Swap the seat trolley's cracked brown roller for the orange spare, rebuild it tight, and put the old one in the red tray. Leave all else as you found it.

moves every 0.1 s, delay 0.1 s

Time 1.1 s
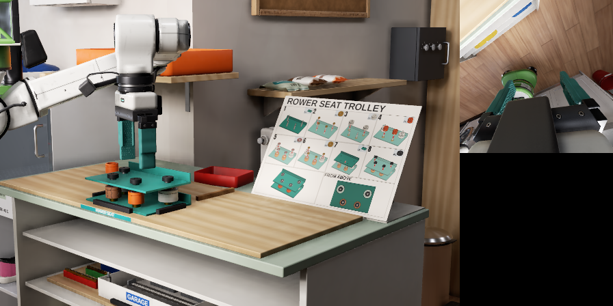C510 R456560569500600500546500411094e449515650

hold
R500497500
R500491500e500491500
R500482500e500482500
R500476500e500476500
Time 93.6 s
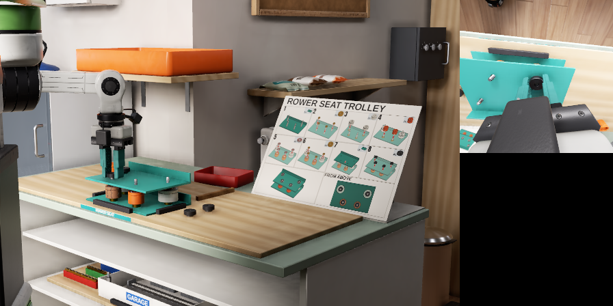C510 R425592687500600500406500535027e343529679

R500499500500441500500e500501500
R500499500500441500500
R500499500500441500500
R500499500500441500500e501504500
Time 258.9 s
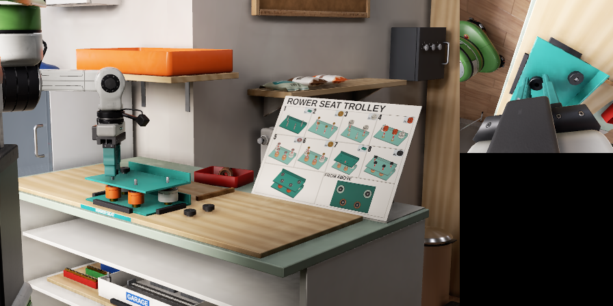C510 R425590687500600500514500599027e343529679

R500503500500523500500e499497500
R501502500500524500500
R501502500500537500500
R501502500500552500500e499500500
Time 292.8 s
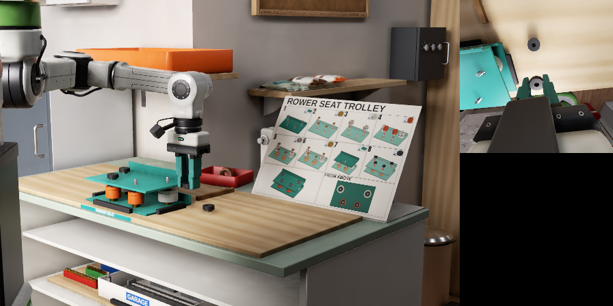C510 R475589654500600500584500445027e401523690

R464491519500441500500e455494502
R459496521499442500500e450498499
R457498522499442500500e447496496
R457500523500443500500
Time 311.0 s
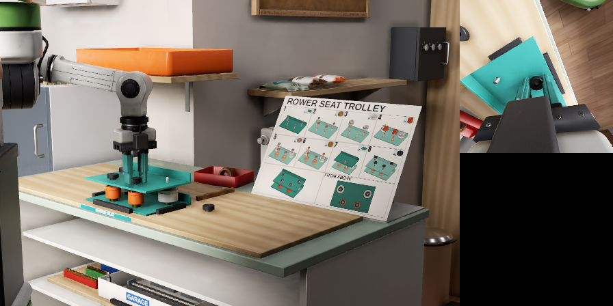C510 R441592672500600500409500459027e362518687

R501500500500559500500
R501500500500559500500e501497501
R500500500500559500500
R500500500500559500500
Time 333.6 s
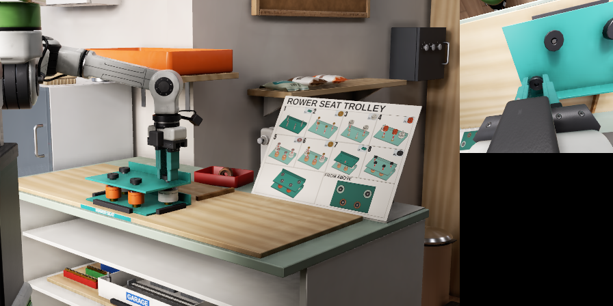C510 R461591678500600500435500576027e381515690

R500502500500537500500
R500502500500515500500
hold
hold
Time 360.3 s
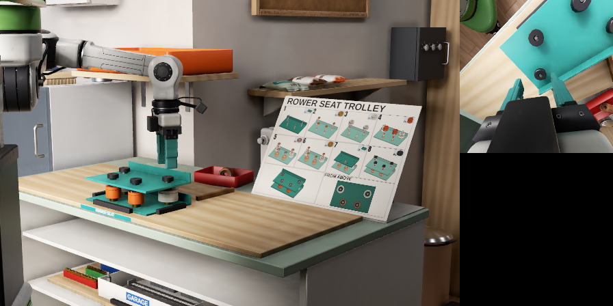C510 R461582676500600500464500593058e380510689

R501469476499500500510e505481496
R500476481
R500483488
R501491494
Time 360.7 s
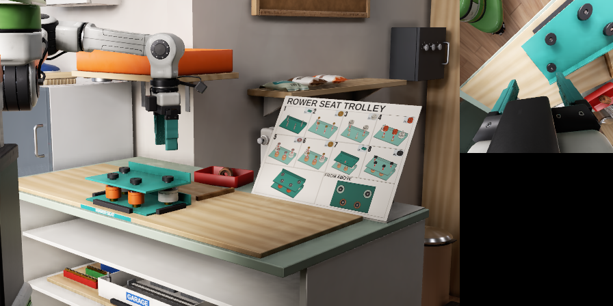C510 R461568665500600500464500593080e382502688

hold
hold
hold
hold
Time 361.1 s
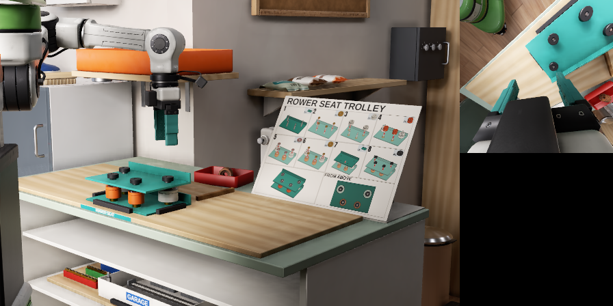C510 R461566664500600500464500593080e382501688

hold
hold
hold
hold
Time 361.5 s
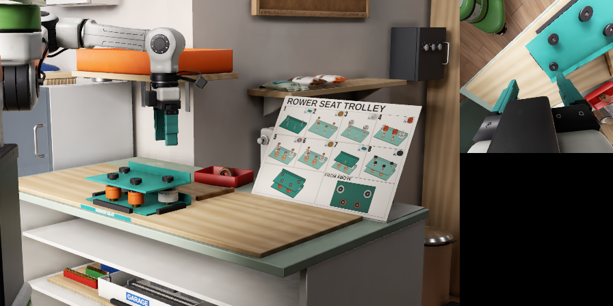C510 R461566664500600500464500593080e382501688

hold
hold
hold
hold
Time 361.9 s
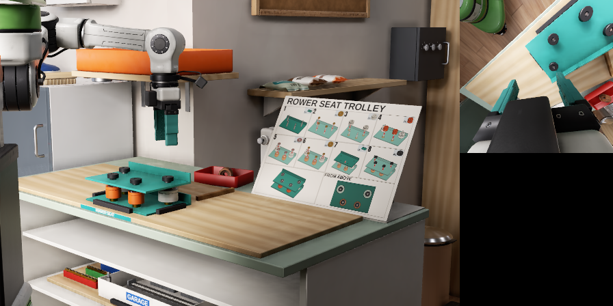C510 R461566664500600500464500593080e382501688

done
